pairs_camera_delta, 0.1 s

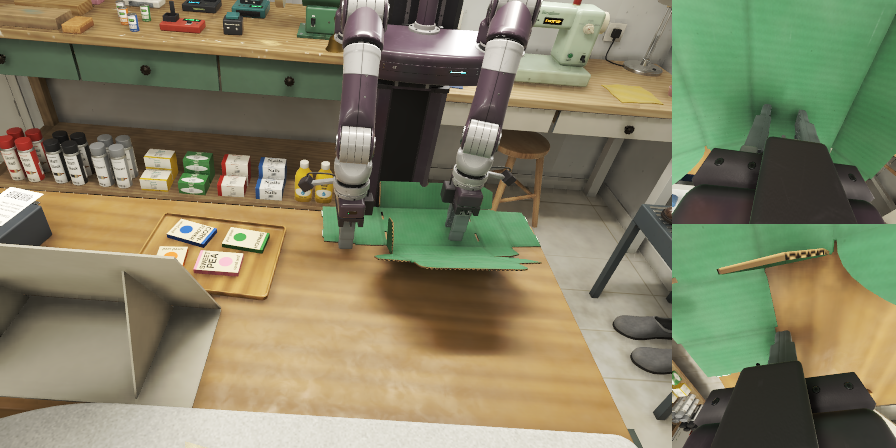R 20 38 984, -6 81 58, 7 59 -81, 0. L 262 10 1042, -7 78 62, 3 -62 78, 36. Base. Camera 1473, 7 -78 -62

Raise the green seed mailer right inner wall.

R: position x=-1 y=-5 z=+9 rotation rx=+0.5 ry=+0.0 rz=-0.1 | L: position x=+0 y=+8 z=+8 rotation rx=+0.0 ry=-0.3 rz=-0.3 grip=-1 | base forward=+0 left=+0 turn_left=+0.0
